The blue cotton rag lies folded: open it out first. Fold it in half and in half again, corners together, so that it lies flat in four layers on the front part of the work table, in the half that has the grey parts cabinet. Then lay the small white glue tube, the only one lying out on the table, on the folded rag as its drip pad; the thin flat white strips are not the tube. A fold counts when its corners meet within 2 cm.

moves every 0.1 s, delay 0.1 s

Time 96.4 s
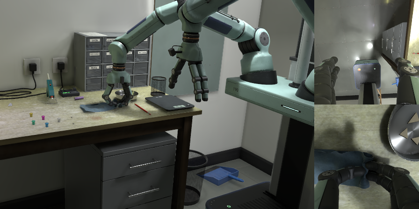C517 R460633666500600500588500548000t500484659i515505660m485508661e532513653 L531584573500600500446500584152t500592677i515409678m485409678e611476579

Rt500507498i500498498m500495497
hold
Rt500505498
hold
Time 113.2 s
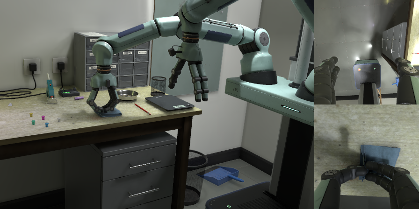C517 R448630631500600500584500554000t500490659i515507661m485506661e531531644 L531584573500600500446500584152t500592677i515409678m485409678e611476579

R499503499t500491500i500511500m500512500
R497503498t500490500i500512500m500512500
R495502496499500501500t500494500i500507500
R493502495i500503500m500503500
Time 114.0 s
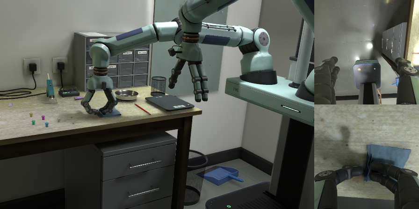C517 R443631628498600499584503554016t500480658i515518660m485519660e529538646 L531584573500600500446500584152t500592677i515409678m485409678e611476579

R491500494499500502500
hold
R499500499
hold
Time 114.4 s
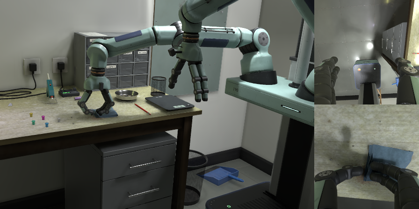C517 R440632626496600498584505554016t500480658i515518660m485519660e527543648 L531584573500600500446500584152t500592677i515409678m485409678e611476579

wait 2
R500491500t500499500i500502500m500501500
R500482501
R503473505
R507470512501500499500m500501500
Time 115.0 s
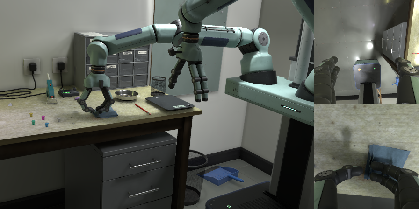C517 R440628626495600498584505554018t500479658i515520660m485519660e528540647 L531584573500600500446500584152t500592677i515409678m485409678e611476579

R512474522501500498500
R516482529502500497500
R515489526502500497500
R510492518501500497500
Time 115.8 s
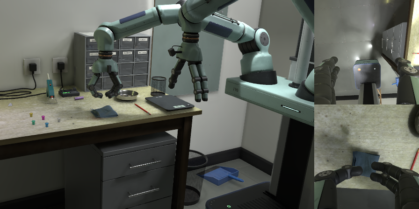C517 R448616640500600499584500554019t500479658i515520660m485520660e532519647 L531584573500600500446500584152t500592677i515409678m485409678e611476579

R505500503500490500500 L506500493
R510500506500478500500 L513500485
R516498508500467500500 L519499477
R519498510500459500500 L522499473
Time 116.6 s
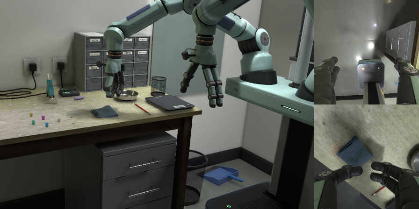C517 R458615645500600500521500598019t500479658i515520660m485520660e537504653 L543584558500600500446500584152t500592677i515409678m485409678e620471570

R521501512500455500500 L523500472
R521502511500455500500 L524500472
R521503511500455500500 L524500472
R521504512501455500500 L523500472
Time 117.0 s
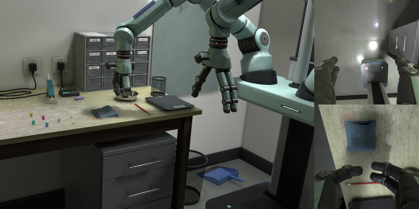C517 R466616649500600500462500593019t500479658i515520660m485520660e539494661 L552584547500600500446500584152t500592677i515409678m485409678e627469564

R521505512501454499500 L523500472
R521505511500454499500 L523500472
R521506512500455499500 L523500472
R521507512500455500500 L523500473
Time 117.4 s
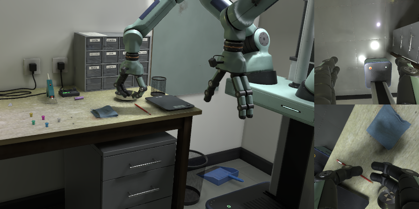C517 R477618654500600500408500540019t500479658i515520660m485520660e540489671 L563584533500600500446500584152t500592677i515409678m485409678e633467559

R520508511500456500500 L519499477
R520507511500457499500 L514500483
R516506510500465499500 L508500491
R512504507500475500500
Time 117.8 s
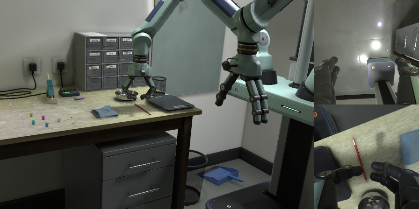C517 R486621659500600500403500475019t500479658i515520660m485520660e541485680 L570584523500600500446500584152t500592677i515409678m485409678e638466555

R506502503500487500500
R502500501
R500500500500500499500
hold
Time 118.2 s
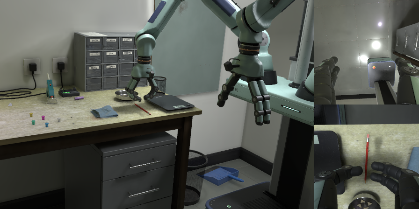C517 R489622661500600500412500453019t500479658i515520660m485520660e542485684 L571584523500600500446500584152t500592677i515409678m485409678e638466554

hold
R500507500
R500514500
R500519500
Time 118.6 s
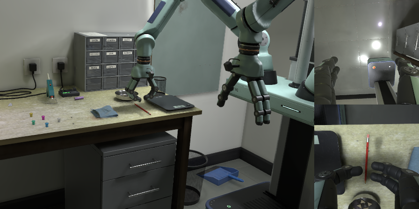C517 R489623661500600500412500453019t500479658i515520660m485520660e541485683 L571584523500600500446500584152t500592677i515409678m485409678e638466554

R500518500
R500514500
R500509500
R500506500
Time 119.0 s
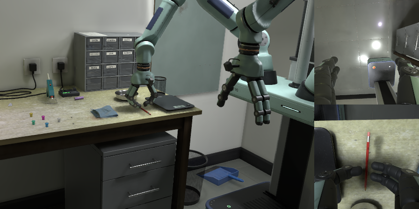C517 R489631661501600500412501453019t500479658i515520660m485520660e538490682 L571584523500600500446500584152t500592677i515409678m485409678e638466554

R500505500
R500503500
hold
hold
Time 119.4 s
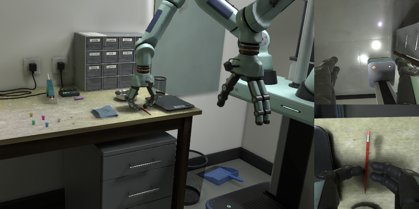C517 R489633661500600500412500453019t500479658i515520660m485520660e537491681 L571584523500600500446500584152t500592677i515409678m485409678e638466554

Rt500502500i500498500m500498500
Rt500505500i500495500m500495500
hold
Ri500495500m500495500
Rt500503500i500495500m500495500
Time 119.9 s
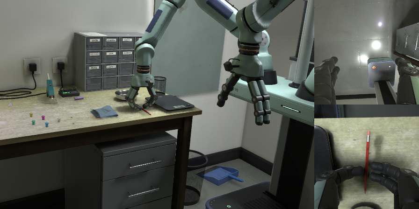C517 R489633661500600500412500453012t500483658i515517660m485516660e537491681 L571584523500600500446500584152t500592677i515409678m485409678e638466554

Ri500495500m500495500
Rt500503500i500495500m500495500
Rt500503500i500495500m500495500
Rt500504500i500495500m500495500
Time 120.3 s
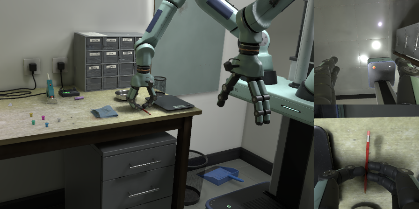C517 R489633661500600500412500453003t500485658i515511660m485511660e537491681 L571584523500600500446500584152t500592677i515409678m485409678e638466554

Rt500501500m500499500
R500501500t500501499i500499499m500499499
Rt500502497i500499498m500498498
hold
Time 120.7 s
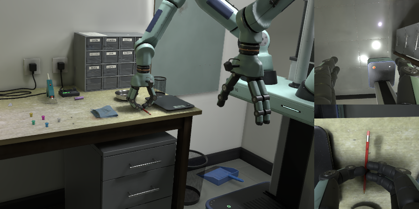C517 R489633661500600500412500453000t500486659i515509661m485509661e537491681 L571584523500600500446500584152t500592677i515409678m485409678e638466554

Rt500504498i500498499m500497499
hold
hold
R501498497
R503496494
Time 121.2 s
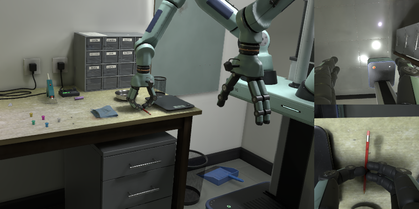C517 R489633661500600500412500453000t500486659i515509660m485509660e537491681 L571584523500600500446500584152t500592677i515409678m485409678e638466554

R507496488
R510498482
R512500479
R512500479
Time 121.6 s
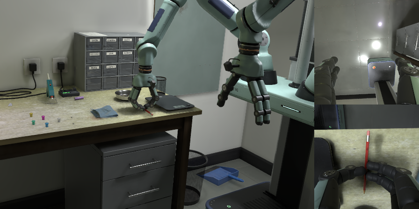C517 R492632655500600500412500453000t500486659i515509660m485509660e538490678 L571584523500600500446500584152t500592677i515409678m485409678e638466554

R511500482
R509501486
R506502490
R503502494
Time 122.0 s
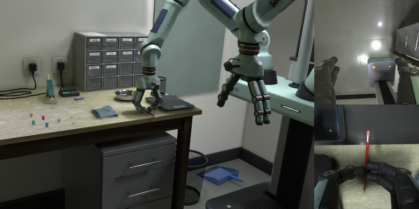C517 R496632647500600500412500453000t500486659i515509660m485509660e539489673 L571584523500600500446500584152t500592677i515409678m485409678e638466554

R502502497
hold
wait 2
Rt500502499i500499499m500498499
Rt500501500i500499500m500499500
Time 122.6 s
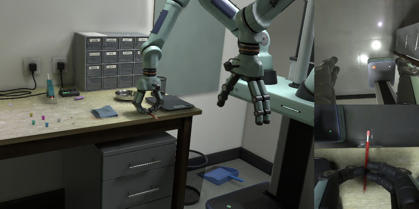C517 R497633646500600500412500453000t500486659i515509660m485509660e539490671 L571584523500600500446500584152t500592677i515409678m485409678e638466554

Rt500499500i500501500m500501500
hold
Rt500498500i500502500m500502500
Rt500497500i500504500m500504500
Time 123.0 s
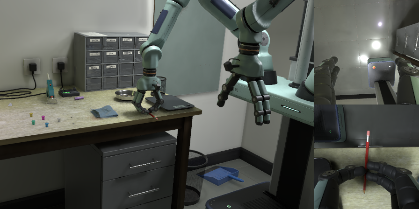C517 R497633646500600500412500453002t500486659i515510660m485510660e539490671 L571584523500600500446500584152t500592677i515409678m485409678e638466554

Rt500494500i500507500m500508500
Rt500492500i500510500m500510500
Rt500494500
Rt500498500i500505500
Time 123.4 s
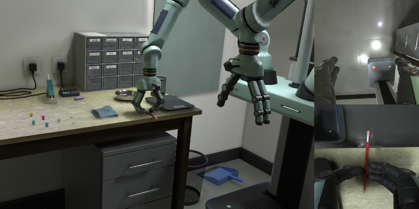C517 R497633646500600500412500453016t500479659i515517660m485518660e539490672 L571584523500600500446500584152t500592677i515409678m485409678e638466554

hold
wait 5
R500497500
R500493500
R500488500
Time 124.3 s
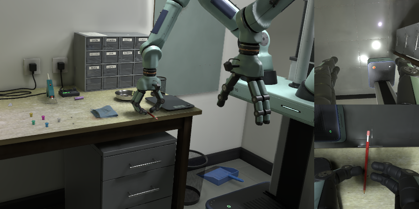C517 R497633646500600500412500453020t500478659i515521660m485521661e540489672 L571584523500600500446500584152t500592677i515409678m485409678e638466554

R500484500
R500479500
R500474501
R500473501
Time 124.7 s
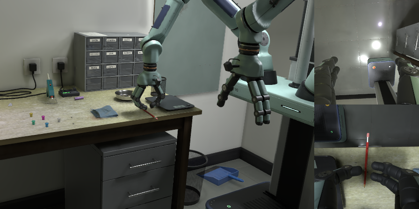C517 R497627646500600500412500453020t500478659i515521660m485521661e543485673 L571584523500600500446500584152t500592677i515409678m485409678e638466554

R500479500
R500488499
R500495500
hold
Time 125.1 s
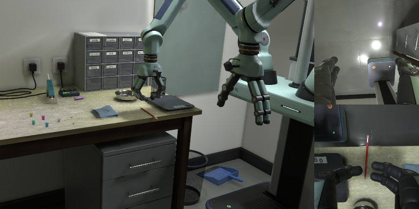C517 R497617646500600500412500453020t500478659i515521660m485521661e547480676 L571584523500600500446500584152t500592677i515409678m485409678e638466554

R500500500
hold
Rt500497503i500503503m500503503
Rt500486512i500517513m500517513
Rt500461520i500543520m500543520
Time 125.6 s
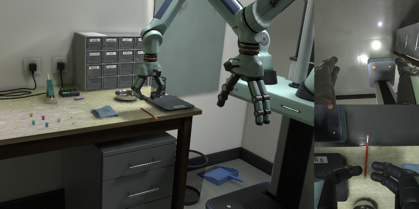C517 R497617646500600500412500453023t500477660i515522662m485522662e547480676 L571584523500600500446500584152t500592677i515409678m485409678e638466554

Rt500443516i500557516m500557515
Rt500445506i500552505m500552505
Rt500468499i500531498
Rt500483497i500515497m500515497
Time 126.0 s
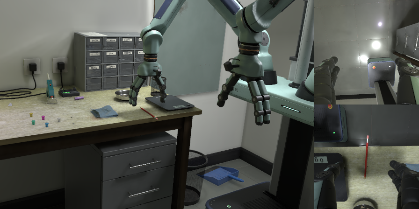C517 R497617646500600500412500453141t500418679i515581680m485581680e547480676 L571584523500600500446500584152t500592677i515409678m485409678e638466554

hold
Rt500496499
Rt500500499i500499500m500499500
R502500498502500502500t500505500i500495500m500495500
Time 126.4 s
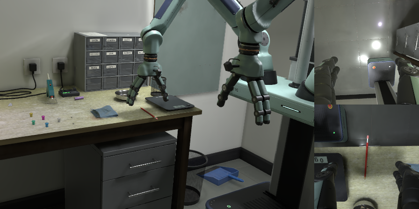C517 R497617646500600500412500453152t500408677i515591678m485590678e547480676 L571584523500600500446500584152t500592677i515409678m485409678e638466554

R504500494506500504500t500508500i500491500m500492500
R505500491508500505500t500510500i500490500m500490500
R505499490509500505500t500511500i500489500m500490500
R506500491510500505500t500509500i500489500m500489500
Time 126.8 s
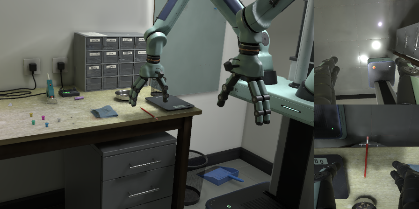C517 R498617644495600508412500453140t500417677i515580678m485580678e549479669 L571584522500600500446500584152t500592677i515409678m485409678e638466554

R506500491511500506500t500507500i500489500m500489500
R506500490510500506500t500506500i500489500m500489500
R505500490510499506500t500506500i500489500m500489500
R505500491510500506500t500507500i500489500m500489500
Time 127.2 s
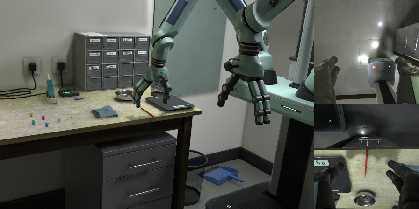C517 R500616640488597523412500453118t500427677i515567678m485567678e555479654 L571584522500600500446500584152t500592677i515409678m485409678e638466554

R506500490510500506500t500507500i500489500m500489500
R506500490510500506500t500508500i500488500m500489500
R506500491510500505500t500509500i500488500m500489500
R506500491510500505500t500509500i500488500m500489500
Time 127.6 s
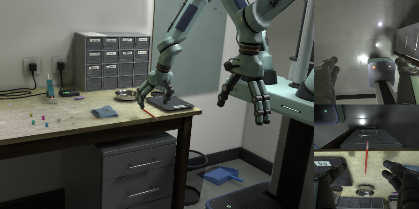C517 R502616637480591537412500453096t500436677i515554678m485554678e563482639 L571584523500600500446500584152t500592677i515409678m485409678e638466554

R506501491510500506500t500509500i500489500m500488500
R505501491510500506500t500509500i500488500m500488500
R506501491510500506500t500509500i500488500m500488500
R506501491510500506500t500509500i500488500m500488500
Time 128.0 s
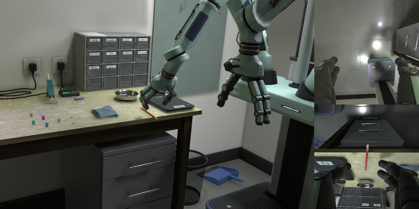C517 R504616633474583550412500453072t500446677i515540678m485541678e570488626 L571584523500600500446500584152t500592677i515409678m485409678e638466554

R506501491510499505500t500510500i500488500m500488500
R505501491510500505500t500511500i500488500m500488500
R505503492510500506500t500512500i500489500m500489500
R505504492510500506500t500512500i500494500m500494500
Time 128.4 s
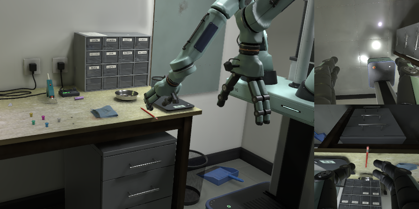C517 R506617629468572561412500453046t500458677i515526678m485527679e577496614 L571584523500600500446500584152t500592677i515409678m485409678e638466554

R505504492510500506500t500512499i500496499m500495499
R504505493510500505500t500512499
R503506493510500505500t500507500i500499500m500498500
R504506493509500506500t500505500
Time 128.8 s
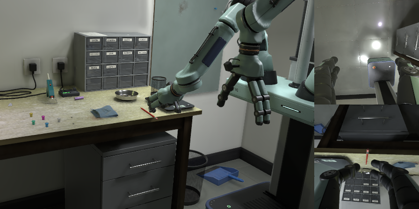C517 R508618627463561570412500453028t500471677i515521678m485521678e584507605 L571584523500600500446500584152t500592677i515409678m485409678e638466554

R504506493509499506500t500501500
R504505493510499506500t500505498i500496499m500496499
R504506494510500506500t500503500i500499500m500500499
R504506493510500505500t500503499i500498499m500498499
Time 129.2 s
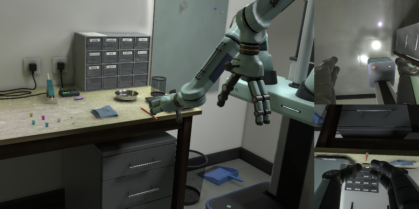C517 R509620623458545579412500453021t500477676i515520678m485519678e589520597 L571584523500600500446500584152t500592677i515409678m485409678e638466554

R504506493510500505500t500500501i500502501m500502501
R504506493509500506500i500501500
R504506494509500506500t500500501
R503505494510500506500
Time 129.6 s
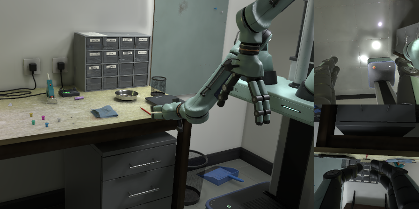C517 R511622620455530584412500453020t500477677i515520678m485520678e593534593 L571584523500600500446500584152t500592677i515409678m485409678e638466554

R503505494510500505500
R503507495509500505500
R502508496509500505500
R501510498508500505500
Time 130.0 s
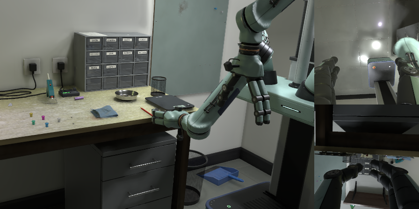C517 R512625618454515587412500453020t500478677i515520678m485521679e596549591 L571584523500600500446500584152t500592677i515409678m485409678e638466554

R500511500507500504500
R499512501506500503500
R499513502506499503500
R499510502
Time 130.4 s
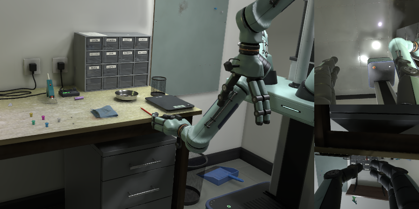C517 R512629618453503588412500453020t500478677i515520678m485521679e596563592 L571584523500600500446500584152t500592677i515409678m485409678e638466554

R500504500502500501500
hold
R500500501500500500500
hold
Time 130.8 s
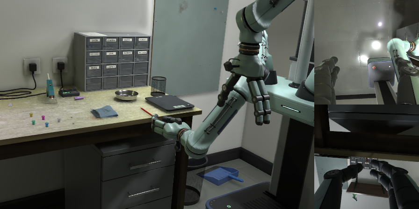C517 R512631618453500588412500453020t500478677i515520678m485521679e596568593 L571584523500600500446500584152t500592677i515409678m485409678e638466554

R500500500
hold
R498500504
R496501508
R494501511
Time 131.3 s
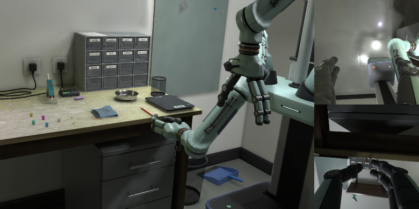C517 R512631619453500588412500453020t500478677i515520678m485521679e596568593 L571584523500600500446500584152t500592677i515409678m485409678e638466554

R494501511
R494500511
R494500511
R494500510
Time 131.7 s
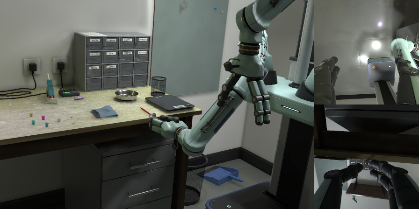C517 R510631623453500588412500453020t500478677i515520678m485521679e594567593 L571584523500600500446500584152t500592677i515409678m485409678e638466554

R494500510
R496500507
hold
R500500500
